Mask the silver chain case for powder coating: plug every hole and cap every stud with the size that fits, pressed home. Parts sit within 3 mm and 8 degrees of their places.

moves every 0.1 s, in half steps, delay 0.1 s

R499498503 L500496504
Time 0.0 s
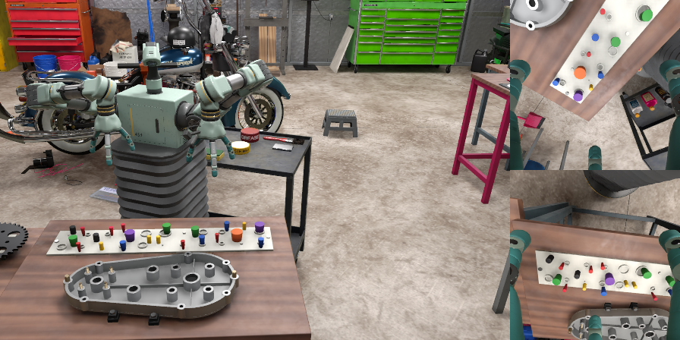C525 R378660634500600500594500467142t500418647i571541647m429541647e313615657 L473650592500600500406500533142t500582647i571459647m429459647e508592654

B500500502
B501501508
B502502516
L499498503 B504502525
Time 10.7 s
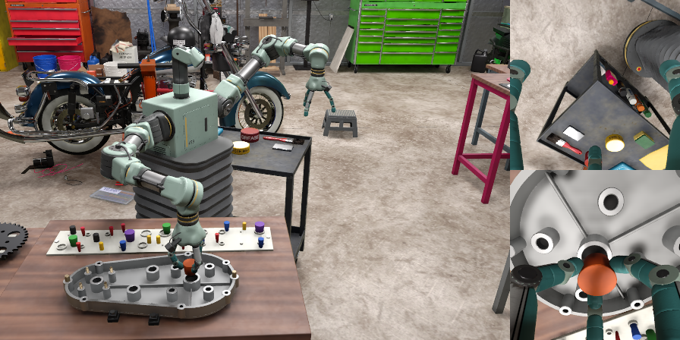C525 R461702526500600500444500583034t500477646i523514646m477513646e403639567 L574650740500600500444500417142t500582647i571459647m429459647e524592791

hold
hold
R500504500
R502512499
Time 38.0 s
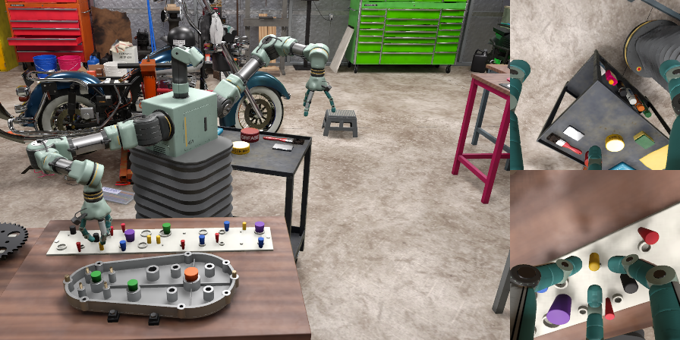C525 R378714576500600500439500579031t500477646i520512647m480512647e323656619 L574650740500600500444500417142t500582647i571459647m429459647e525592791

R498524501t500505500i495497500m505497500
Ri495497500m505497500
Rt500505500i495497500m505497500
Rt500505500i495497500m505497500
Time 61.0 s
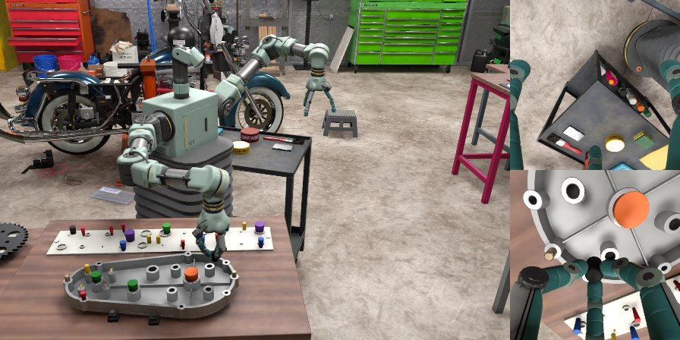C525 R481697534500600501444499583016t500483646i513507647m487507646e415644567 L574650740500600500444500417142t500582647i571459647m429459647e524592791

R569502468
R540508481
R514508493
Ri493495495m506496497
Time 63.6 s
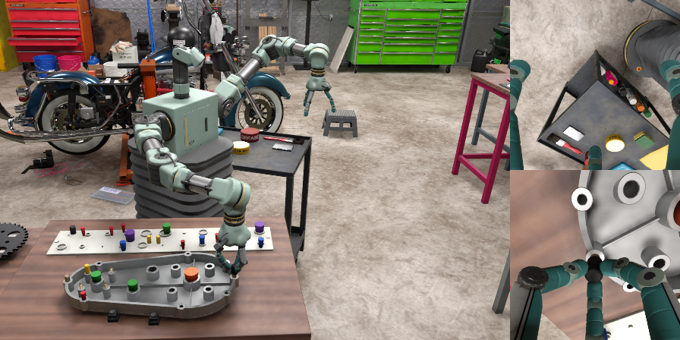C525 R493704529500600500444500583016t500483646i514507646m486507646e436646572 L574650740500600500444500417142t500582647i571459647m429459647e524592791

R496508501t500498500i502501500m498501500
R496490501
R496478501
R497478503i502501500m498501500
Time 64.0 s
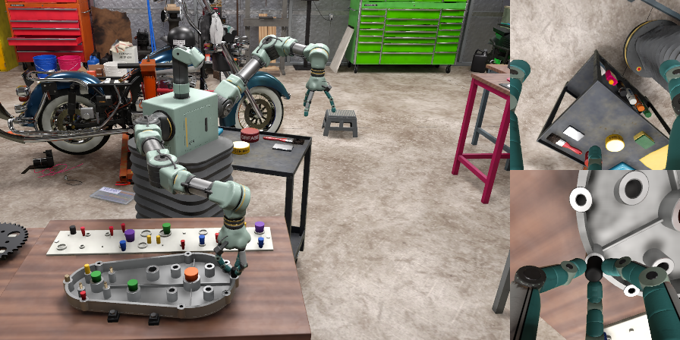C525 R493706529500600500444500583020t500480646i516508646m485509646e436647572 L574650740500600500444500417142t500582647i571459647m429459647e524592791

R497486503
Rt500499500i502502500m498501500
hold
Rm499501500
R497496503t500503500i497498500m504498500
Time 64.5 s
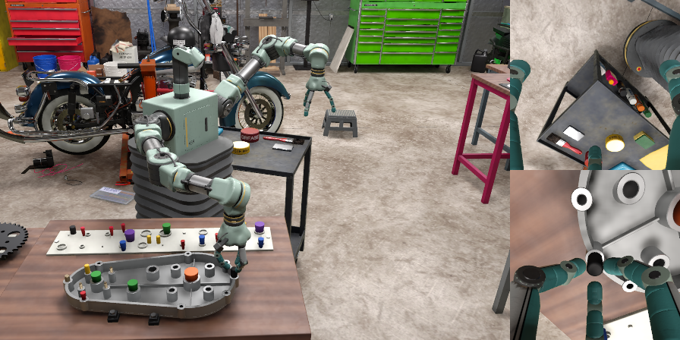C525 R493704529500600500444500583024t500480646i518510646m483510646e436646572 L574650740500600500444500417142t500582647i571459647m429459647e524592791

R496490501i496498500
R496484501t500504500
R496486500t500504500i496498500m504498500
Rt500504500i496498500m504498500
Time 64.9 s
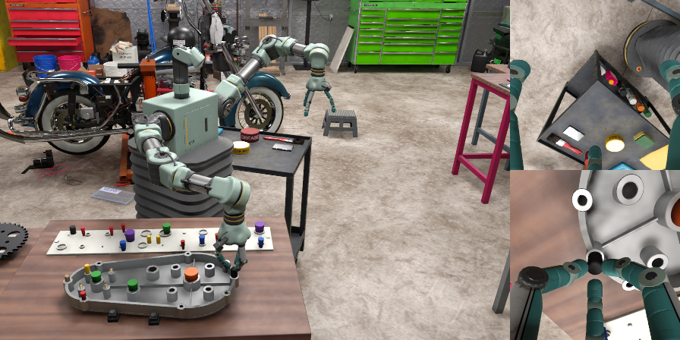C525 R493702529500600500444500583017t500483646i514508646m486508646e436645572 L574650740500600500444500417142t500582647i571459647m429459647e524592791

R496500501t500504500i496498500m504498500
R497502503t500504500i496498500m504497500
Rt500504500i496498500m504497500
R497504503t500504500i496497500m504497500
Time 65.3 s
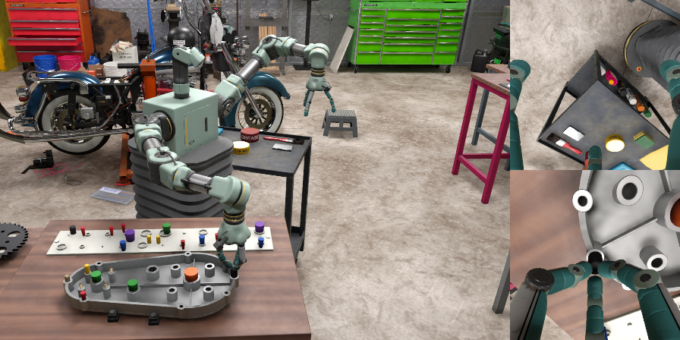C525 R493703528500600500444500583007t500488646i510506647m491505647e437645572 L574650740500600500444500417142t500582647i571459647m429459647e524592791

R496510501t500504501i496497500m505498500
R496518501t500504501i496497500m504498500
R496530500t500505500i496498500
R497542499t500504498i495497497m506497497
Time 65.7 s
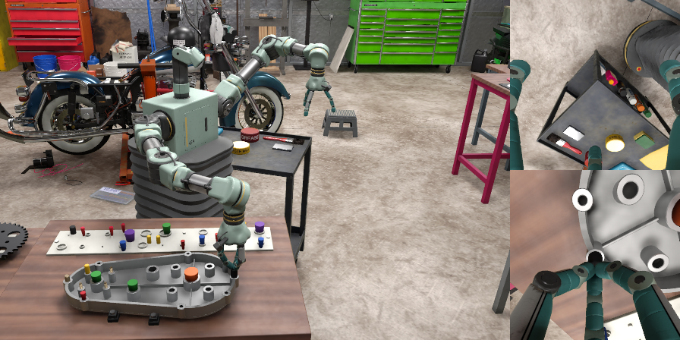C525 R493703529501600499444501583000t500492648i508504647m493503648e437646572 L574650741500600500444500417142t500582647i571459647m429459647e524592791

R497544497t500506497i493497497m508497497
Rt500508496i490495495m511496495
hold
hold
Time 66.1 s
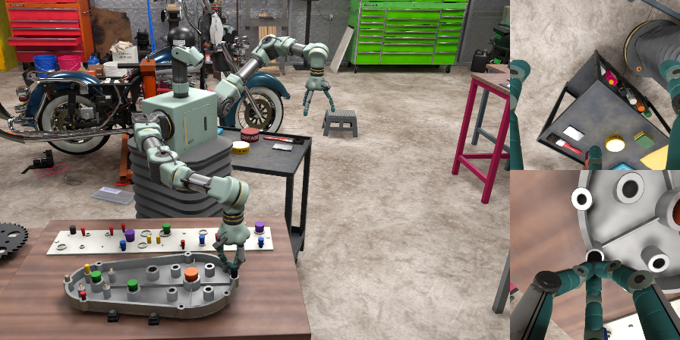C525 R493703529501600499445502583000t500491648i508503647m493502647e438647572 L574650742500600500444500417142t500582647i571459647m429459647e525592790

hold
R496512495t500508496m510496495
R497484499t500502497i495499497m504499497
R499470520t500492499i506505499m493506499
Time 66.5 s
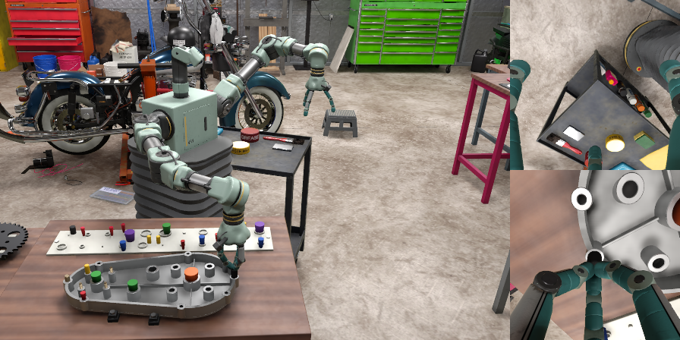C525 R493703529501600499444501583000t500492647i507503647m494502647e438646572 L574650741500600500444500417142t500582647i571459647m429459647e525592790

R499462549t500486499i514509500m486509500
R498468592500496500500t500485500i514509500m486509500
R497478620500494500500i510506501
R501490636502490499500m495503500
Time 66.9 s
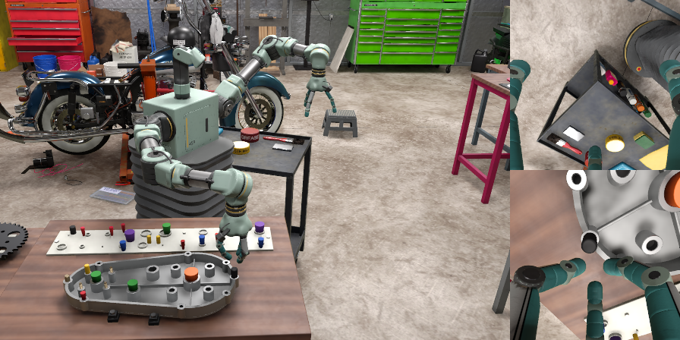C525 R494699537500600499444500583027t500478646i518511646m482510646e432643570 L574650740500600500444500417142t500582647i571459647m429459647e524592791

R506496637502490499500
R509502633502490499500
R510502631502490499500e502518499
R508500631503490501500e516520503
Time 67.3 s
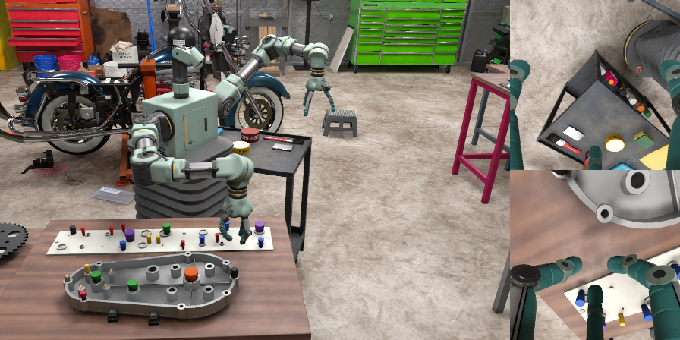C525 R495698561500600499439501579033t500475646i521512647m479512646e425645568 L574650741500600500444500417142t500582647i571459647m429459647e524592791

R505500635503490501500e524516506
R505502635500490500500e532514505
R504508633500490500500e538520511
R505518630502490499500e550526515
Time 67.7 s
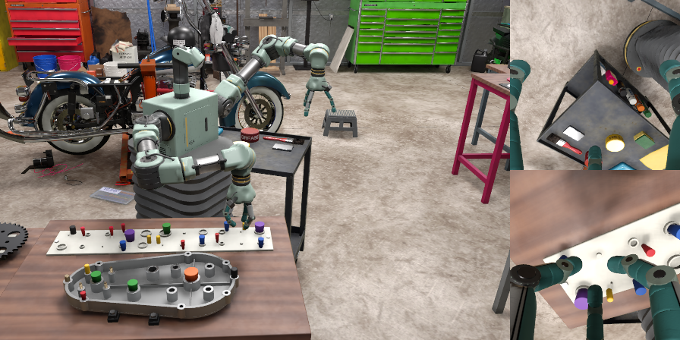C525 R497699583500600499435501576033t500475646i521512647m479512646e427647569 L574650740500600500444500417142t500582647i571459647m429459647e524592791

R506528626502490499500
R505542611503490501500
R503548595502490499500
R500550564
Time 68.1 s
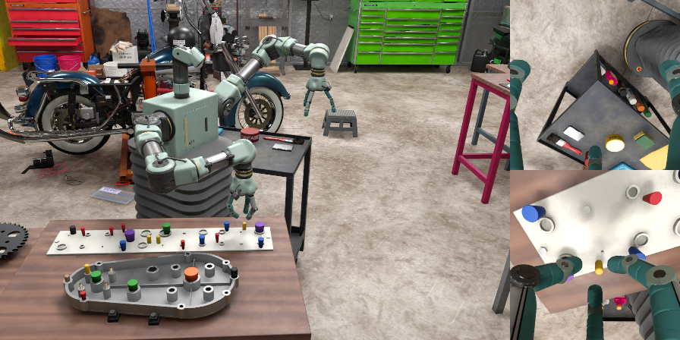C525 R498705604500600500430500572033t500475646i521512647m479512646e435652571 L574650741500600500444500417142t500582647i571459647m429459647e524592791

R499546537500496500500
R497532516
hold
hold
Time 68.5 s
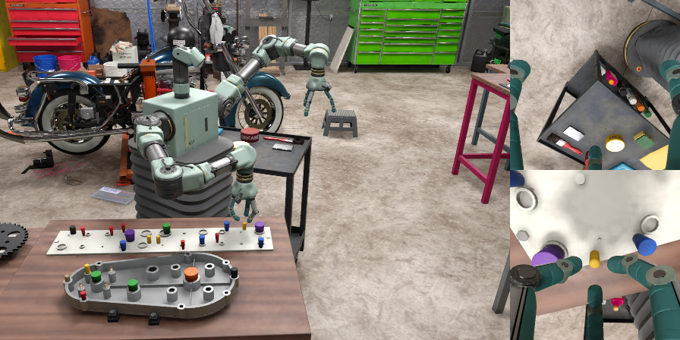C525 R499712611500600499428500570033t500475646i521512647m479512646e440658574 L574650741500600500444500417142t500582647i571459647m429459647e524592791

hold
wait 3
R497498497
R496498495
hold
